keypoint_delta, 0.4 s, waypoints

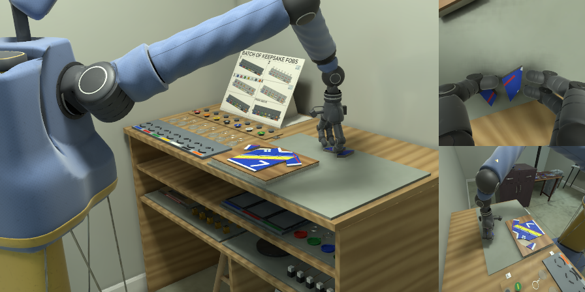R 355 697 1876, -1 100 3, -20 -3 98, 43, tips 0 -34 159, 15 32 160, -15 31 160. Base. Camera 1579, -2 33 94, 100 7 0

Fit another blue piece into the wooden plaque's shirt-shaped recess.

R500503500500500505501500496t500502500i500501500m500501500 B500500500
